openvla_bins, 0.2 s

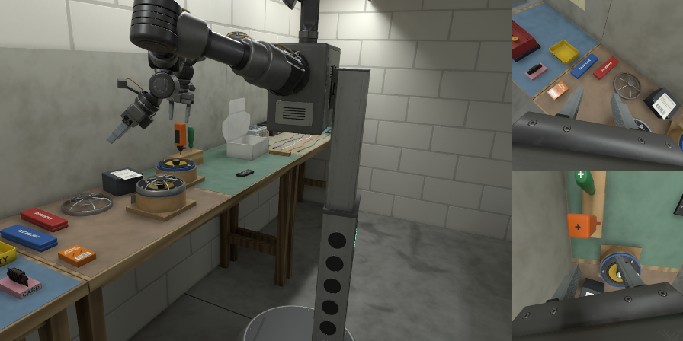R -350 -237 1687, -15 94 31, 97 20 -14, 64. L -406 -99 1074, -73 67 17, -4 -29 96, 50. Base. Camera 531, 3 -96 -29

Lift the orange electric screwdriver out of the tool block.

120 120 150 123 155 126 148 128 128 128 128 128 128 115 128 128 128
